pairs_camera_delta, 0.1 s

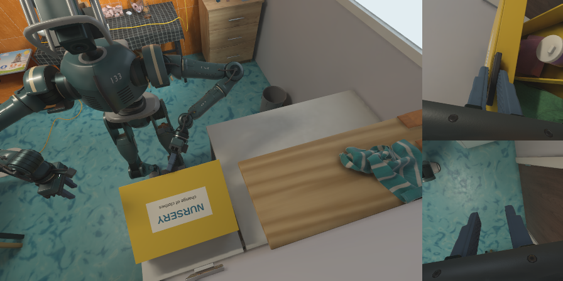R -530 192 726, 6 62 78, 26 75 -61, 35. L -172 113 792, -30 94 -14, -9 12 99, 13. Base. Camera 1730, -3 -50 -86

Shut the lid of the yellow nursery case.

R: position x=+0 y=+0 z=+0 | L: position x=-2 y=+2 z=+29 rotation rx=-5.2 ry=+1.7 rz=+0.4 grip=-1 | base forward=+0 left=+0 turn_left=+0.0
